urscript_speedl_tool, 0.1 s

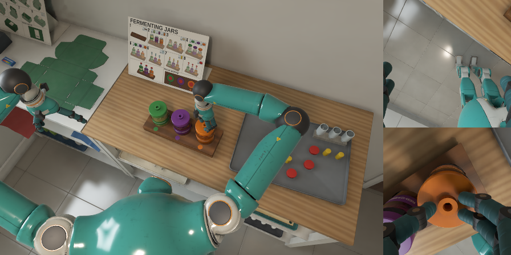R -6 935 497, 0 100 0, 59 -1 -81, 26, tips 0 -22 145, 12 21 146, -12 21 147. L -504 747 416, 0 100 0, 99 0 12, 126, tips 0 75 145, 12 -74 147, -12 -74 147. Base. Camera 1088, -6 89 46, 100 7 0

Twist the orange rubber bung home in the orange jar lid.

speedl(in_tool([0.000, 0.000, 0.000, 0.00, 0.00, 0.00]), a=5) # right
rq_move(206) # right
set_thumb([0.000, 0.016, -0.001]) # right
set_index([0.000, -0.024, 0.000]) # right
set_middle([0.000, -0.023, 0.000]) # right
speedl(in_tool([0.000, 0.000, 0.000, 0.00, 0.00, 0.00]), a=5) # left
rq_move(0) # left
set_thumb([0.000, 0.000, 0.000]) # left
set_index([0.000, 0.000, 0.000]) # left
set_middle([0.000, 0.000, 0.000]) # left
set_base([0.000, 0.000, 0.00])
